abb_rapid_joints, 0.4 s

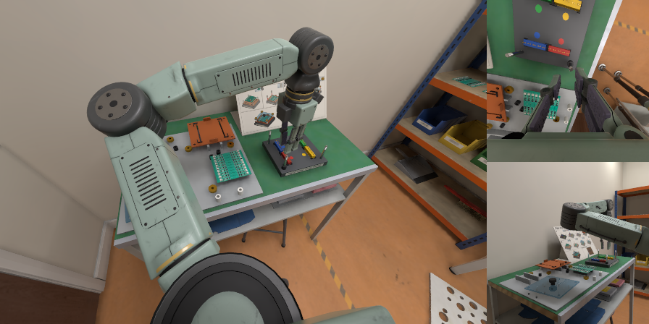R joints -28 108 73 109 68 99 -15, 605 -222 138, 0 -1 -100, -94 -34 0, 25. Torso joints 556. Base. Camera 233 -15 504, 66 -13 -74, -19 -98 0
MoveAbsJ [-27.9,107.7,73.4,108.8,67.9,98.7,-15.2], vmax, fine, tool0;
g_MoveTo 25.0;
Set_torso [556.0];
Set_base [0.0,0.0,0.0];

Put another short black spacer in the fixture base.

MoveAbsJ [-37.0,105.4,70.8,107.2,68.9,102.6,-2.4], vmax, fine, tool0;
